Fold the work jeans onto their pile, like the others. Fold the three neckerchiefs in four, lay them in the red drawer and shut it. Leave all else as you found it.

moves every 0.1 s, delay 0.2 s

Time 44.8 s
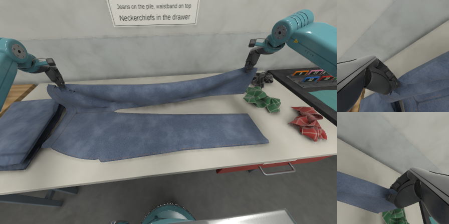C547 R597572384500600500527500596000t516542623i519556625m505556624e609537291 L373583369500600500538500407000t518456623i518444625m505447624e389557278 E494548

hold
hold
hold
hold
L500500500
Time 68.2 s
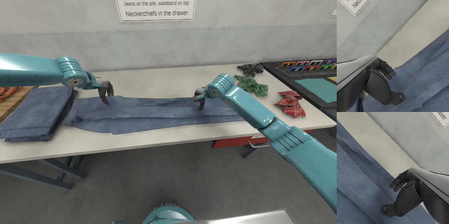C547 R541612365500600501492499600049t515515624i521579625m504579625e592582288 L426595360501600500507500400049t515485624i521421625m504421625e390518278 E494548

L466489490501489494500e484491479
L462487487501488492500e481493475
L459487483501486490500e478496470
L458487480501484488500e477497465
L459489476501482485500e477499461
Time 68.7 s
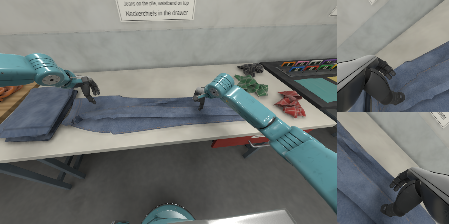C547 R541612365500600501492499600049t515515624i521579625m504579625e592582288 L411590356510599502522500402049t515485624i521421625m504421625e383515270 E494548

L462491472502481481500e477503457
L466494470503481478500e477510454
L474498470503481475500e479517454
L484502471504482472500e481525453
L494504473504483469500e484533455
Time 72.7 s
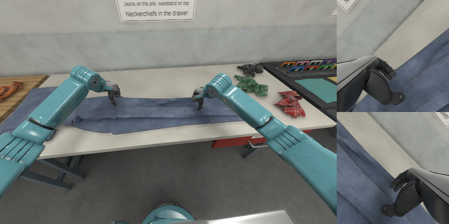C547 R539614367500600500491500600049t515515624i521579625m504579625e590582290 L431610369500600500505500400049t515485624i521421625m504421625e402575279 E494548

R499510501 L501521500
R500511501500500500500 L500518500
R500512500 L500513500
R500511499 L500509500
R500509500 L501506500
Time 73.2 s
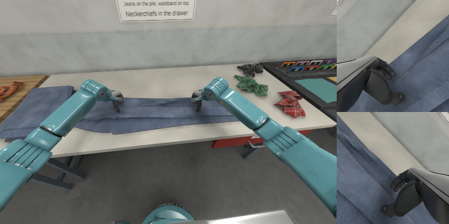C547 R539619367500600500490500599049t515515624i521579625m504579625e589583289 L431620369500600500505500400049t515485624i521421625m504421625e403579278 E494548

R500507500
R500504500 L500501500
hold
hold
hold
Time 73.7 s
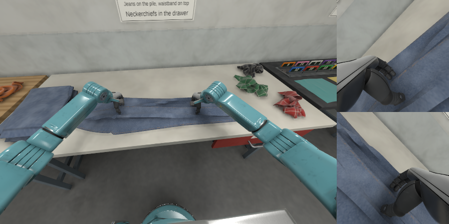C547 R539622367500600500490500599049t515515624i521579625m504579625e589584288 L431622369500600500505500400050t515486624i521421625m504421625e404580278 E494548

Lt501500500
Rt501504500i500498500m500499500 Lt501496500i500502500m500501500
R500500498t501511499i500494500m500497500 L500500498t501488499i500507500m500504499
Rt502520497i499488499m500494499 Lt502479496i500513498m500507498
R500501497t502528492i499481496m500489498 L500501498t502470492i500519496m501511497
Rt502526492i499482495m500488497 L500501498t502475493i500517496m501511498
R501501498t501513496i500489497m500491498 L500500497t501486496i500510498m500509499
R500500498t500502501i500496500m500495500 Lt500497500i500505500m500506500
R500500497t499496503i500498501 L500500498t498522507i500488504m500496503
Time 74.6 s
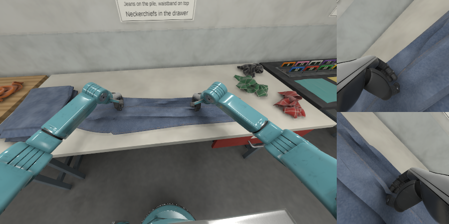C547 R539622366500600500490500599007t517542619i520561622m504568623e589584287 L431622368500600500505500400006t517457618i521440622m505432623e403580277 E494548

R500500497m500499501 L500501498t498516506i500491503m500496502
Rt499496502i500499500m500499501 L500500497t499515505m500497502
R501500498m500499501 L500500497t500502501
R501500498t500496502i501501501 L500501497t500495499i500503500m500501500
R500500497t500502500i500497500m500498500 Lt501485496i500509498m500504498
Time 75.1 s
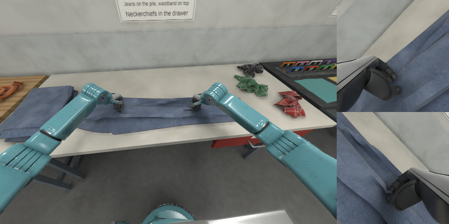C547 R539622365500600500490500599006t516540621i520559623m504563624e590585287 L431622367500600500505500400020t515469624i521434625m504433625e402580276 E494548

Rt501510497i500493498m500495499 L500501498t502477492i500515495m500508497
R500501498t502518492i499487495m500493497 L500501497t503477490i499515494m500508497
R500500498t502518492i499487495m500492497 Lt502484493i499511496m500507498
R500500497t502518492i499486495 L500500498
R501501497 L500500498i500511496m500503500
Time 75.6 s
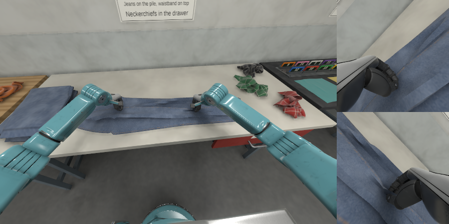C547 R539622364500600500490500599000t516542621i521557623m504558623e591585286 L431622366500600500505500400000t516452619i521444622m504440623e401581275 E494548

R501501497t502519491i500485494m500496499 L500500497t500511506i501497503m500498504
Rt503520491i500484494m501495499 L500500497t500509506m500499504
R500500498 Lt500506504i500500501m500501502
Ri500483493m500494498 Lt500499501i500504500m500504500
Rt503521490i501482493 Lt500496501m500505500
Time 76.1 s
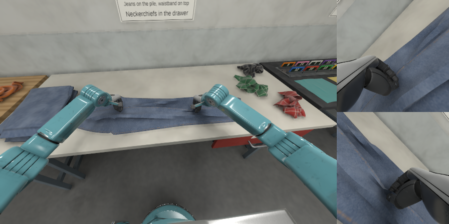C547 R539622362500600500490500599000t516543621i520557624m504555623e592585286 L431622364500600500505500400001t515458623i521441625m504442625e401581274 E494548

Rm500494498 Lt500496500i500504500m500505500
Lt500496500i500505500m500505500
Rt502522490m501493498 Li500505500m500506500
Ri495484493m500493497 Lt500497500i500506500m500506500
Li500508498
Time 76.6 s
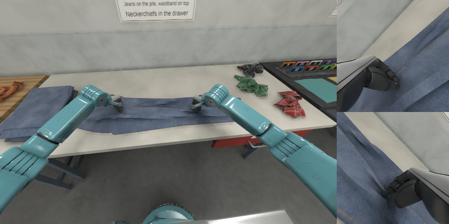C547 R539622362500600500490500599000t517544622i525555624m504554624e592585286 L431622364500600500505500400000t515456625i521445626m504448626e401581274 E494548

Rt502522489i496482492m500493496 Lt500489497m500503498
Lt502477491i498514494m500507495
Lt504466485i497519491m501510494
Lt504466484i498520490m501510494
Li498520490
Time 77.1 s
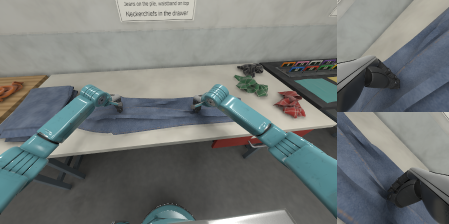C547 R539622362500600500490500599000t514544622i520556625m503554624e592585286 L431622364500600500505500400000t514456625i521449626m504452625e401581274 E494548

hold
hold
R501499499 L501499498
R501497498 L501496497
R501495496 L501494496
R501493495 L501492495t503468484
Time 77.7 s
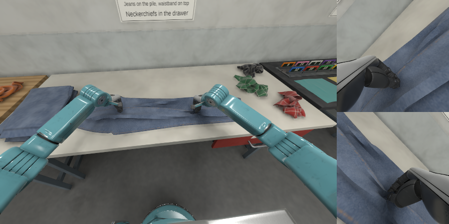C547 R539622362500600500490500599000t514544622i520556625m503554624e592585285 L431622364500600500505500400000t516454625i522448626m507453625e400581274 E494548

R501492495 L501491494
R501492495 L500491494
R501493495 L500492494
R500493496e501501498 L500493495
R500495497 L501495496t499502500i499502500m497496501
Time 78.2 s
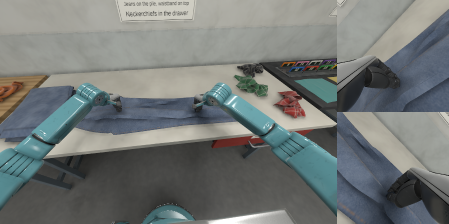C547 R539618360500600500490500599000t514544622i519556625m503554624e594584285 L431618361500600500505500400000t516454625i522448626m507453625e398581273 E494548

R500496497 L501496497t499503499
hold
Lt500497498i499504498m499499500
Lt501490497i499506498m500502499
Lt501493498i499503499m500501499
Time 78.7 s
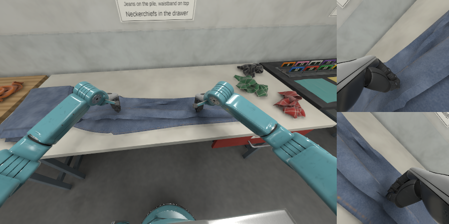C547 R539616358500600500490500599000t514544622i519556625m503554624e594584285 L431615359500600500505500400000t514459625i521449626m504450625e397580272 E494548

Lt501496499i500500499
Lt501497499
hold
Li500499500
Lt501497499
Li501499500
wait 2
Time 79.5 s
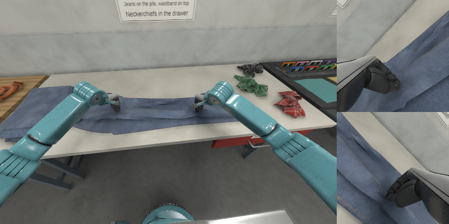C547 R539616358500600500490500599000t514544622i519556625m503554624e594584285 L432615359500600500505500400000t514459625i522451625m504450625e397580272 E494548

Li500498500
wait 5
Li501498500
Lt500498498
Li501497500
Lt500497498
Lt501495498
R501498499 L501499501t501496499i500496501
R501495497 L501499502t500499500m500499501
R500493494500499500500 L502498504t500506500i501490501m500492501
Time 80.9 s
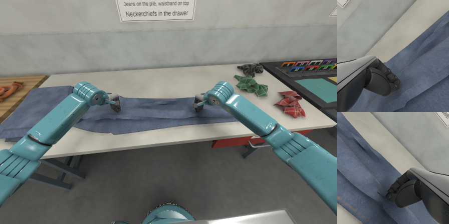C547 R539616358500600500490500599000t514544622i519556625m503554624e594584285 L432615359500600500505500400000t514459623i522451625m504451624e397580272 E494548

R500492492 L503498506t500509501i501491501m500494501
R501492491500499499500 L504498507t501506500i500490501m500494500
R501493491 L504498507t501505500i499493500m500495500
R500496490500499500500 L505497508t501503500i499495499m500494500
R500498489500498500500 L506498509t500505500i500495499m500493500
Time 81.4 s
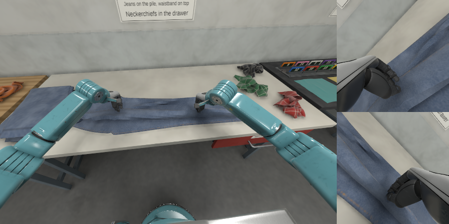C547 R539612354500600500489500599000t514544622i519556625m503554624e596583284 L433615362500600500505500400010t514467624i522440627m504443625e399580274 E494548

R501500488 L506498510t500504500
R501501487500498500500 L507498511t500505500i500495500m500494500
R501501487 L507498510t501504500i499496500m500495500
R501501488499498500500 L506499508t501505501i499495500m500494500
R501503489499498500500 L504500506t501504501i500496500m500495500
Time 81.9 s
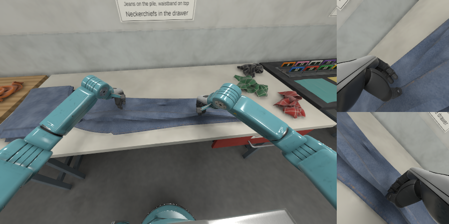C547 R540612348500600501486500599000t514544622i519556625m503554624e599583281 L436614367500600500505500400024t514473624i522433626m504434625e403578278 E494548

R501505490500498500500 L503500504t500504500i500495500m500495500
R501506491500498500500 L503500503t500504500i500496500m500496500
R501507491e503505492 L502500502t500504500i500496500m500496500
R500507493500499500500 L501500501t500504500i500497500m500497500
R500505495500499500500 Lt500509500i500492500m500492500
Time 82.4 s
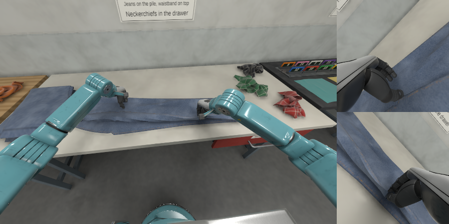C547 R540614342500600500482500598000t514544622i519556625m503554624e602584277 L438613370500600500505500400038t515480625i521426626m504426625e407577281 E494548

R501503497500499500500
hold
Lm500498500
L500500500
hold
L500500499499500500500t500499500m500501500
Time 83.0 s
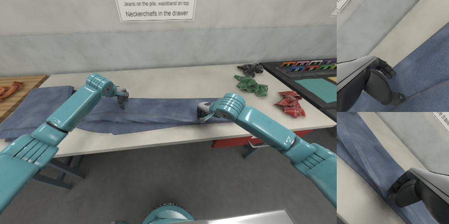C547 R540616341500600500481500598000t514544622i519556625m503554624e603585276 L438613370500600500505500400055t515488625i521418626m504418625e407577281 E494548

L500501495498501500500
L500502491498503500500m500501500
L499504487497505500500t500494500i500504500m500501500
L499506484496506500500t500498500i500503500m500502500
L500508484497505500500t500496500i500503500
L500509485t500501500i500500499
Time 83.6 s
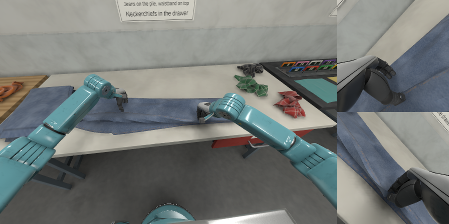C547 R540616341500600500481500598000t514544622i519556625m503554624e603585276 L438615365500600496500496400050t515485625i521420626m504419625e405578280 E494548

L500510487i500499500e491504491
L499510490i500499500
L500510494
L500509497
L500507499
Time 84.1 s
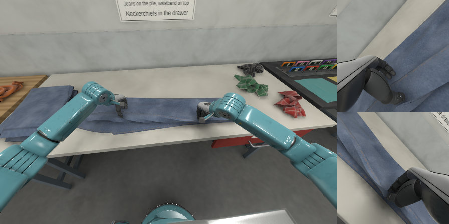C547 R540616341500600500481500598000t514544622i519556625m503554624e603585276 L438620359500600495496495400050t515485625i521420625m504421625e400581275 E494548

L499505500
hold
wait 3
Lt500495500i500503500m500502500
Lt501486498i500509499m500505499
L500501499t501477496i499515498m500508499
